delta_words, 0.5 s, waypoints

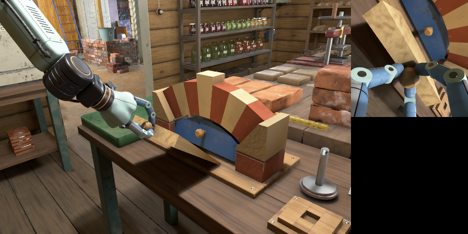R -88 292 664, 54 68 49, 84 -36 -41, 21, tips 0 -18 144, 15 9 145, -16 10 144. Base. Camera 454, -2 37 93, 100 4 0

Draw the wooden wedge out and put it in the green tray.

R right 1 up 78 away 25 tipnear 12 tipleft 13 close 15t500524486i470483475m528480478 B500500500
